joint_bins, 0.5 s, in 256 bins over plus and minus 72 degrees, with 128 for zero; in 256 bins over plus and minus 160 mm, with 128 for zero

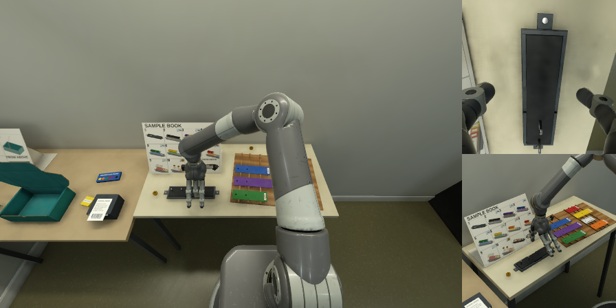R joints -1 59 47 99 142 -57 88, 511 325 78, -3 1 -100, -100 1 3, 109, tips 0 -71 176, 30 125 157, 0 61 178, -30 125 157. Torso joints 885. Base. Camera 18 157 900, 65 0 -76, 1 -100 0

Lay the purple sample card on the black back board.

141 124 128 138 123 133 123 121 128 138 128 128 128 128 128 112 118 128 128 128 128 128 128 128
